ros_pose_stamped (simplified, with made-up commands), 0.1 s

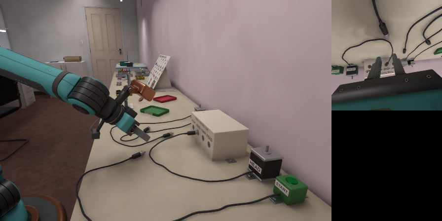R 652 -229 83, 67 19 -72, -27 96 0, 30. Camera 544 -815 369, 29 90 -32, 95 -31 -1
pose: {position: {x: 0.6519, y: -0.2288, z: 0.0829}, orientation: {x: -0.126, y: 0.919, z: 0.050, w: 0.371}}
gripper: {position: 0.0296}

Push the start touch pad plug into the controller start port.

pose: {position: {x: 0.6078, y: -0.2375, z: 0.0657}, orientation: {x: -0.167, y: 0.914, z: 0.065, w: 0.364}}
